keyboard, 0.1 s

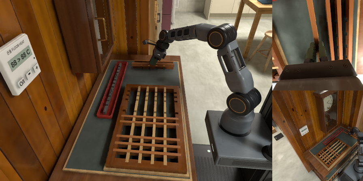R 84 623 1110, -42 91 5, 11 0 99, 11. Camera 1488, -2 61 80, 100 3 0

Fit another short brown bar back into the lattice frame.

> a2 r2 s21 x11
